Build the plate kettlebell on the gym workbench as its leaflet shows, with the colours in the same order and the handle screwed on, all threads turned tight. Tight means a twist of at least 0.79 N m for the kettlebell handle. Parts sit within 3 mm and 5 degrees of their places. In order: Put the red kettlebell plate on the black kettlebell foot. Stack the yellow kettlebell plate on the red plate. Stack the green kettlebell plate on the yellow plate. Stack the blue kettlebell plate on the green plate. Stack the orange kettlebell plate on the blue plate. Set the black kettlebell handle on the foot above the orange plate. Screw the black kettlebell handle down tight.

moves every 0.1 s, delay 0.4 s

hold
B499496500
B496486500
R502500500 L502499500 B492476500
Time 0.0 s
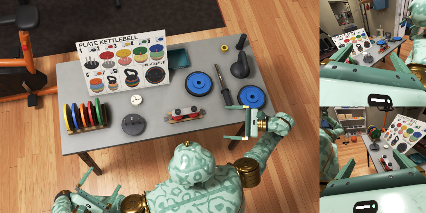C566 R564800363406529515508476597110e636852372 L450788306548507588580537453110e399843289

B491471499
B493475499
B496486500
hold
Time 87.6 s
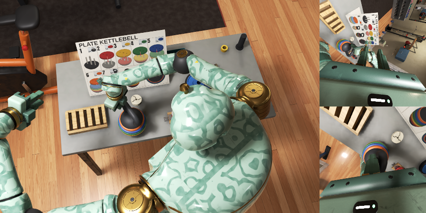C566 R454824392500600500544500590000e523754408 L398745365532557575523418553026e407737260

R527501454500491499500
R507501448500491499500e485509488
R484501450499491499500
R467501460499491499500
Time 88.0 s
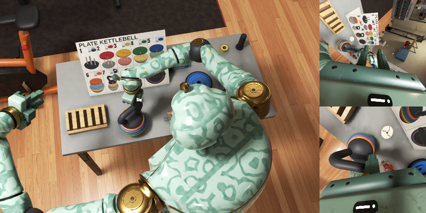C566 R472824396499600500532500595000e538753419 L398745365532558575523418553026e407737261

R454500478500490499500
R449499498500491500500
R452499520500491501500
R464500538500491501500
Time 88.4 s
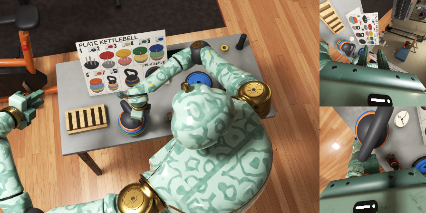C566 R476824377500600500520500598000e535756416 L398745365532558575523418553026e407737261

R484500550500491501500
R504500553500491502500
R526501546500491501500
R541501534500491501500
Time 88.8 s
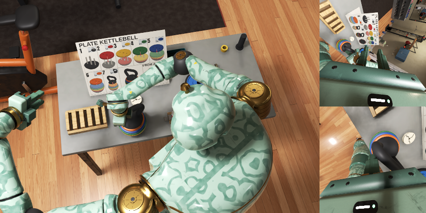C566 R459824373501600500508500600000e520754404 L398745365532558575523418553026e407737260

R550500513500491500500e544500532
R553500493500491500500
R544501471500491500500
R530501456500491499500
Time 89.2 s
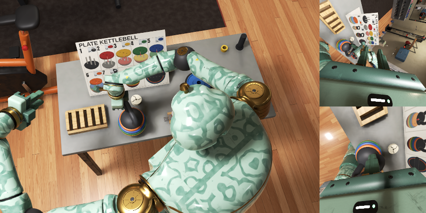C566 R456825394501600500493500600000e524751410 L398745365532558575523418553026e407737260

R508501448500491498500
R488501448500491499500
R468500459499491500500
R456500475499491500500
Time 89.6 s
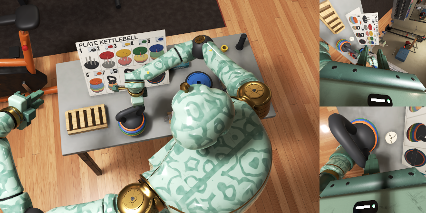C566 R475825393499600500480500598000e540751420 L398745366532558575523418553026e407737261

R450500496499490500500
R452500516500491500500
R464499536500491501500
R480500548500491501500
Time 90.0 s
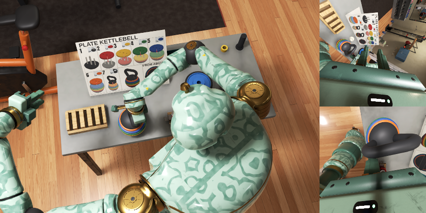C566 R472825374500600500468500595000e529752414 L398745365532558575523418553026e407737261

R503501553500491501500
R522500549500491501500e528498527
R539500535500491501500
R550500517501491501500
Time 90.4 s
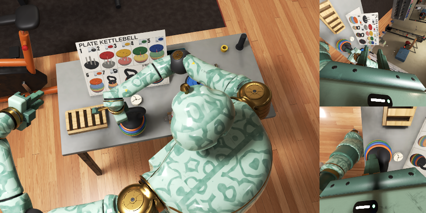C566 R454825378501600500455501589000e518750404 L398745365532558575523418553026e407737260

R552501493501491500500
R547501474500491499500
R532501457499491499500
R514501449500491499500
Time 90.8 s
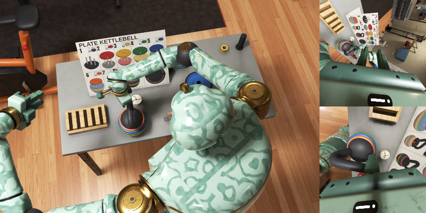C566 R460825396500600500444501583000e527749413 L398745365532558575523418553026e407737260

R495501451500491499500
R482500460499491499500
R476500471499490499500
R475500483500491500500
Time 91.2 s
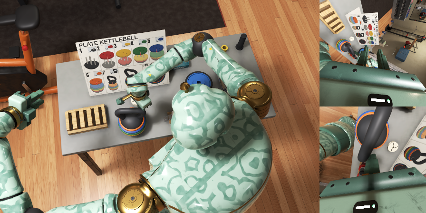C566 R477825391500600500434500576000e538748421 L398745365532558575523418553026e407737261

R479499492500491500500
R484497496499491501500
R495483499499491501500
R503469502500491501500
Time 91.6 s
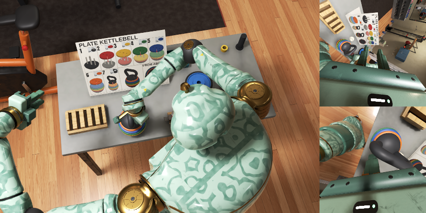C566 R472825372501600500424500565000e527749413 L398745365532558575523418553026e407737261

R504471514500491500500e508481512
R500482525500491500540e508487510
R497493533500491500540e510492510
R496500532500491500540
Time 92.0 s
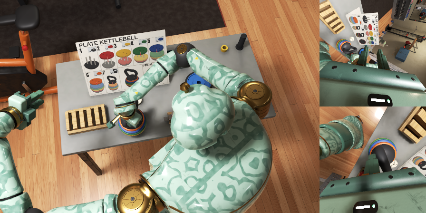C566 R466823370500600500416501554000e522747410 L398745365532558575523418553026e407737260

R497501521500495500523
R499500508
hold
hold
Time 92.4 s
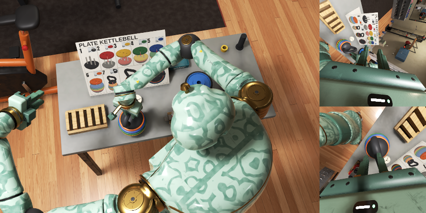C566 R466814377500600500410500544025e526740414 L398745365532558575523418553026e407737260

hold
hold
R501515500500500500494
R502528499500500500482
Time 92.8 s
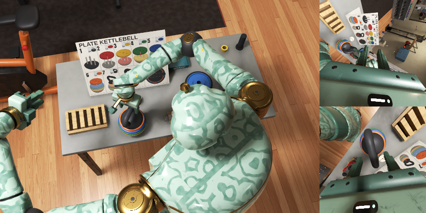C566 R465815384500600500408500539062e527740416 L398745365532558575523418553026e407737260

R501528499
R500519500
R501509500
R501502500
hold
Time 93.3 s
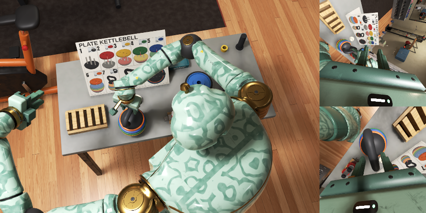C566 R466821384501600500408501539044e527743415 L398745365532558575523418553026e407737261

R500500500500499500460
R500500500500499500460
R500500499500500500460
R501499499500500500490
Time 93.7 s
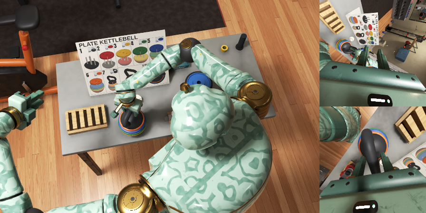C566 R466826384500600500408500539044e527746414 L398745365532558575523418553026e407737261

R501499499500504500490
R501499499500520500490
R501499499500539500500
R500499499500548500500
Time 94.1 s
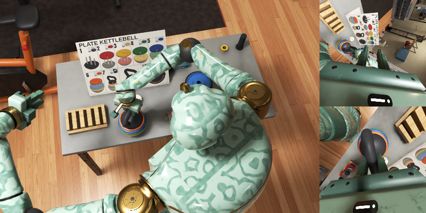C566 R466826385500600500407500538026e527746414 L398745365532558575523418553026e407737261

R500499500500549500500e506514499
R500499500500544500500
R500499500499538500500
R500499500499531500500
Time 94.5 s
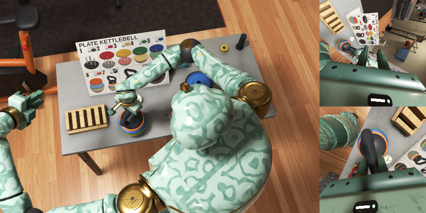C566 R466826385500600500422500562026e527748414 L398745365532558575523418553026e407737261

R500499500499525500500
R500499500499522500500
R500499500500522500500
R500499501500521500490
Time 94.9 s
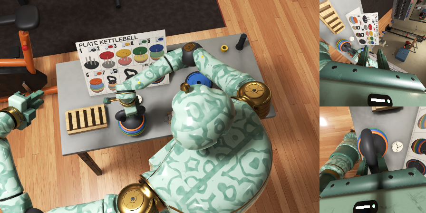C566 R466826384500600501476499597026e529753413 L398745365532558575523418553026e407737260

R500499501500518500490
R500499501500513500490
R500499501500508500490
R500499501500505500490
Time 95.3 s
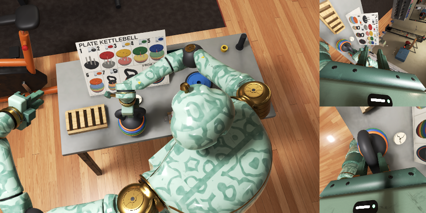C566 R466826384500600500505500600030e530755413 L398745365532558575523418553026e407737260

R500499501500505500490
hold
hold
R500499501501504500537
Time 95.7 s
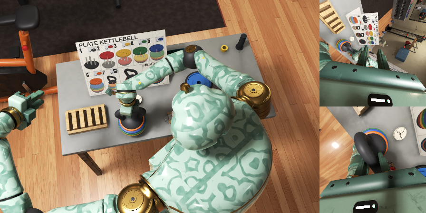C566 R466826384500600500517500598033e530756413 L398745365532558575523418553026e407737260

hold
hold
hold
R500494499
R501485499
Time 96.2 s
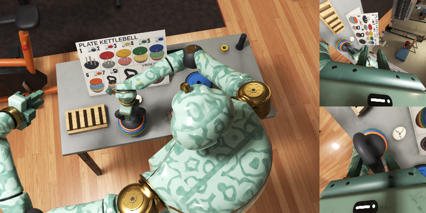C566 R466826385500600500520500598070e530756413 L398745365532558575523418553026e407737261

R501473500
R502462499500500501500
R505461499501500505500
R510470498503500511500
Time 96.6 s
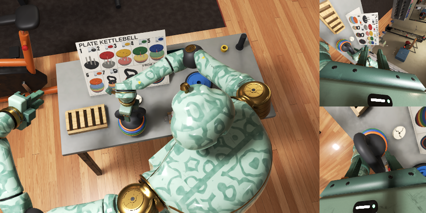C566 R465824384500600500521500598070e530755413 L398745365532558575523418553026e407737261

R513478497505500515500
R514480496505500517500e528502514
R513480496505500517500
R512482496504500515500
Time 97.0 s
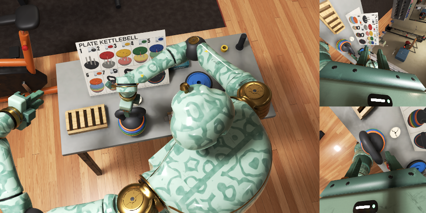C566 R467810384494600502521500598070e532748417 L398745365532558575523418553026e407737260

R509488497503500510500
R504495499
R501499500500500501500
hold
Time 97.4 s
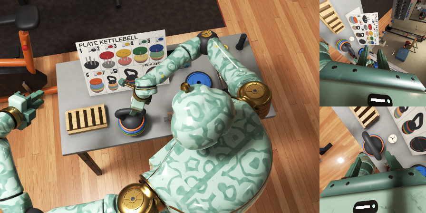C566 R472801383470595509522498598070e543747423 L398745365532558575523418553026e407737260

hold
hold
hold
hold
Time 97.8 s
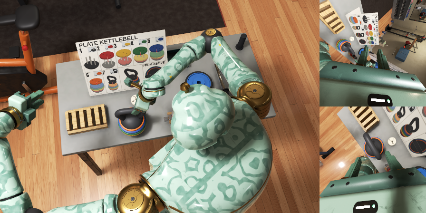C566 R474799382464593510522498598070e547747425 L398745365532558575523418553026e407737260

hold
hold
hold
hold
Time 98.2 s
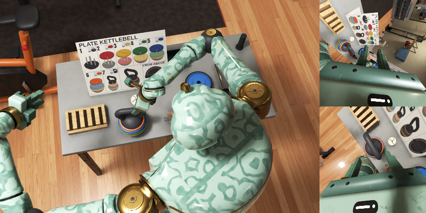C566 R474799382464593510522498598070e547747425 L398745365532558575523418553026e407737260

hold
hold
hold
hold
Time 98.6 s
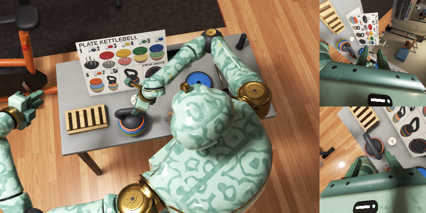C566 R474799382464593510522498598070e547747425 L398745365532558575523418553026e407737260

done
